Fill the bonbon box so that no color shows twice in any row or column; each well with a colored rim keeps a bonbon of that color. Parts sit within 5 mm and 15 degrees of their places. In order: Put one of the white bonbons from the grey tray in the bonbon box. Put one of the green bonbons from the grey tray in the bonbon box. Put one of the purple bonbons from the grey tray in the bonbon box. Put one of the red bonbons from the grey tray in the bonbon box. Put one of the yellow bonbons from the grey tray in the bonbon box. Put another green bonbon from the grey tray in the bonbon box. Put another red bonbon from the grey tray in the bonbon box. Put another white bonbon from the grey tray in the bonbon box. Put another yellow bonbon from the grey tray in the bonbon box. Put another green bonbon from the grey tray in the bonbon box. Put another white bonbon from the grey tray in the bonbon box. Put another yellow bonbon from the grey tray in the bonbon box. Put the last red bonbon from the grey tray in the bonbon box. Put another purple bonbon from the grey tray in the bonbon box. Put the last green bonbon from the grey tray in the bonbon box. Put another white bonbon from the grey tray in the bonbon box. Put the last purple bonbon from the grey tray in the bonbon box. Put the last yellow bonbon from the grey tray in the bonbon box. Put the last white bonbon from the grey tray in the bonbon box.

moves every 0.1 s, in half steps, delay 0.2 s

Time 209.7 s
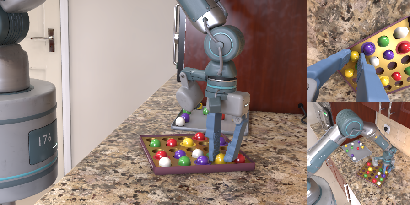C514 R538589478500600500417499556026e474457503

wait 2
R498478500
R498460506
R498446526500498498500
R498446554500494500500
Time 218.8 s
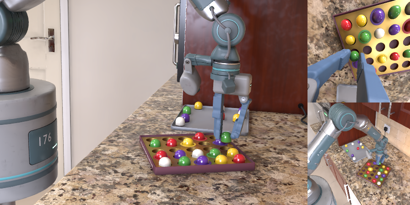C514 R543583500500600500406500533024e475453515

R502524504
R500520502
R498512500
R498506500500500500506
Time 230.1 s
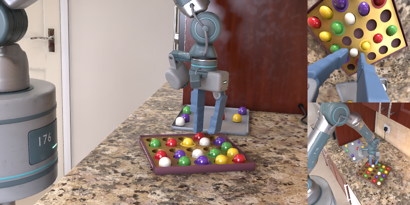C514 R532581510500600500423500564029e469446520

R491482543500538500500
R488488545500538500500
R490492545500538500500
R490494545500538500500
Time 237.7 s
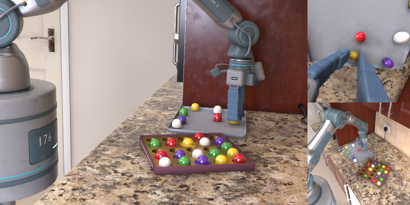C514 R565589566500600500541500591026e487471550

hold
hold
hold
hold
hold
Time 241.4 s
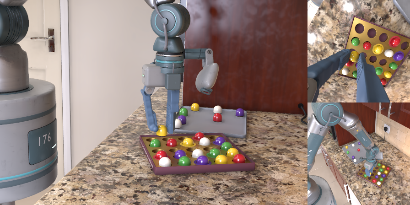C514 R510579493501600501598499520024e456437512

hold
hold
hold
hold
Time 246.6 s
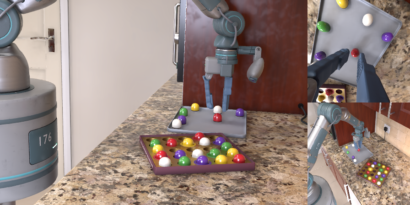C514 R554583569500600500600500493027e480461551

hold
R500500500
R502504502
R502514500
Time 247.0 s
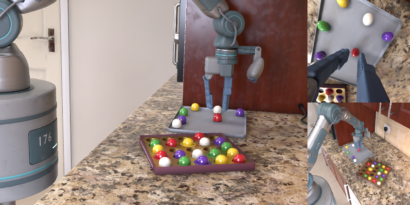C514 R554583568500600500600500493027e480460551

R500520500
R498522498
R498520500
R496514500
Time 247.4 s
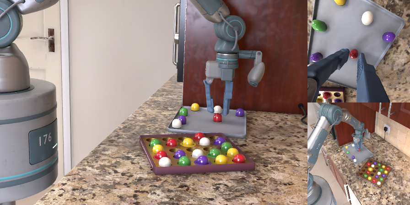C514 R555586569500600500600500493027e481463552

R496506500
hold
hold
R496496498500500500497
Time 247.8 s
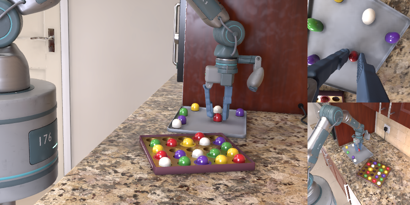C514 R555590569500600500600500493027e482465552

hold
hold
hold
hold
hold
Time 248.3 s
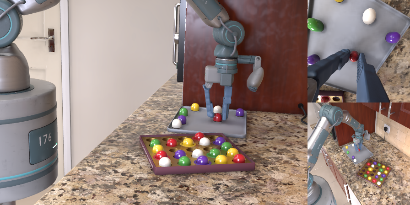C514 R555590569500600500600500493025e482465552

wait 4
R498480498
R496462496
R493444485
R486440469
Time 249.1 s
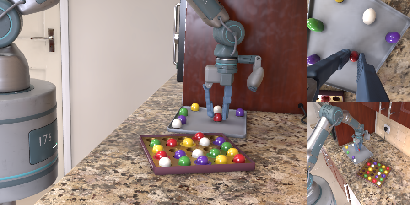C514 R555588569500600500600500493024e482464552

R479450438
R469468413
R464484401
R464492399
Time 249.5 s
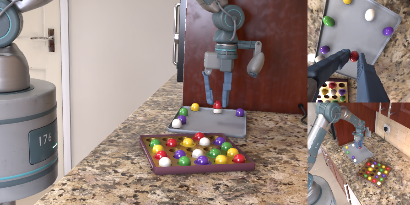C514 R552578562500600500600500493024e477456547

R464496401
R464496401
R464496399
R464498399
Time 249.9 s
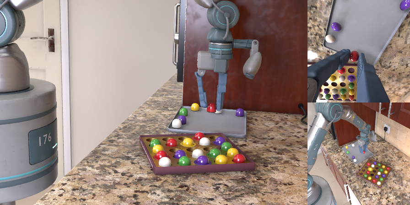C514 R545576541500600500600500493024e473449537

R464498399
R464498401500500500500
R466500401
R465504405
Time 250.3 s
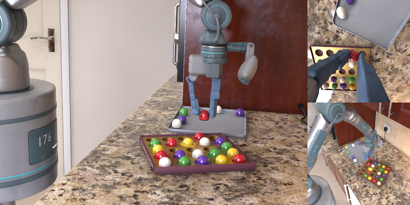C514 R538576519500600500600500493024e469445526

R470512417
R477520436
R485526461
R491526483
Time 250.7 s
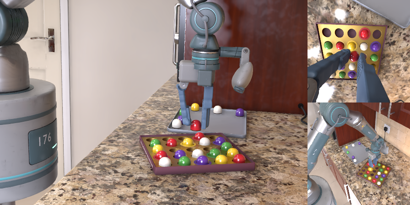C514 R531577500500600501600500493024e466444515

R496516496
hold
hold
R498496502
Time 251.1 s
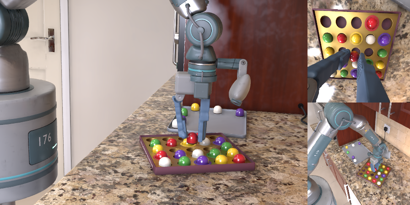C514 R529583494500600500600500493024e468447512

hold
hold
R500498502
R500498504
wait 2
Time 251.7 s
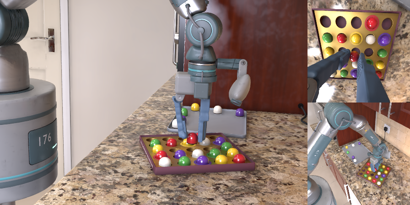C514 R529583494500600500600500493024e468447512

hold
R498508502
R500520502
R500524502
R500520502
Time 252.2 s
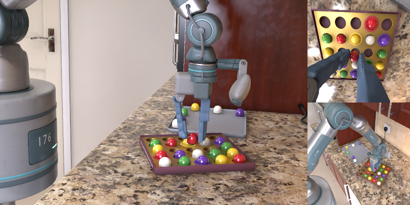C514 R529583495500600500600500493024e468447512

R498514502
R496506500500500500505
R496502500
hold
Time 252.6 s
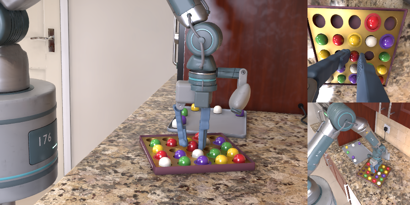C514 R529588495500600500600500493024e471450512

hold
hold
hold
hold
hold
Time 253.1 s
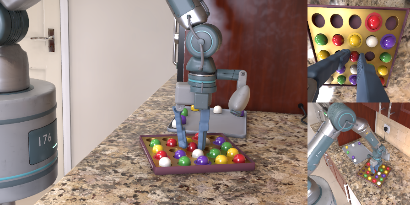C514 R529589495500600500600500493024e471450512

hold
hold
R498478500
R498458504
R496444528
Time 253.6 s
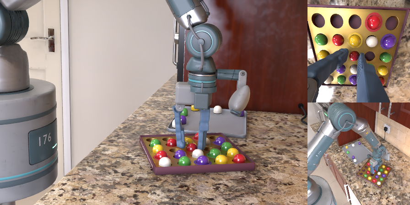C514 R529589495500600500600500493029e471450512

R496444556
R496456584
R494474604500500500497
R493488612
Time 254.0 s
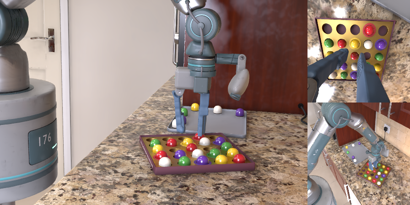C514 R529579500500600500600500493029e466444516

R491496614
R491498614
R491498612
R491500612
